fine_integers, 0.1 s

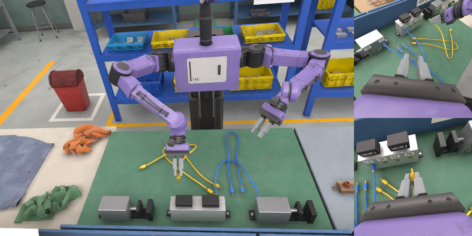R 624 -143 106, 66 -2 -75, -2 -100 0, 12. L 509 189 209, 47 -63 -62, -80 -60 0, 23. Base. Camera 1293 -40 972, -76 -9 -64, -4 99 -9
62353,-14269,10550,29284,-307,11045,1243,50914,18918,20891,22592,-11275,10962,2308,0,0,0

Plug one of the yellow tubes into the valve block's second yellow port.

66062,-14074,6649,29286,-356,11115,44,50911,18848,20904,22586,-11279,10961,2308,-7,0,1
